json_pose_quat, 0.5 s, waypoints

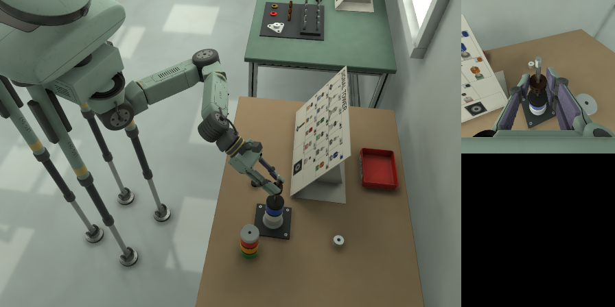R 809 19 222, 84 -3 -54, -4 -100 0, 30. Base. Camera 1019 -577 1147, -32 53 -78, 87 49 -2
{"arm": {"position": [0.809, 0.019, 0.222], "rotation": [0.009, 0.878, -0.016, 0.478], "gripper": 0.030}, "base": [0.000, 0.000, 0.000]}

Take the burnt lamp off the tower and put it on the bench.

{"arm": {"position": [0.800, 0.041, 0.301], "rotation": [0.028, 0.878, -0.050, 0.476], "gripper": 0.025}}
